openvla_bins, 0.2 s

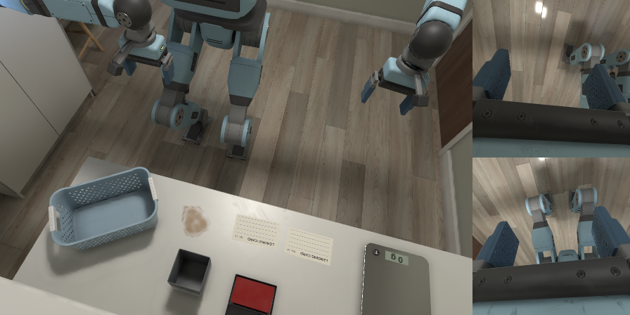R -221 -220 800, -3 51 86, -96 -24 11, 94. L 378 -143 793, -19 59 78, -95 -30 0, 94. Camera 1659, 3 -51 -86

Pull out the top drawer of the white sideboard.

128 128 128 128 128 128 255 126 162 146 111 109 135 255
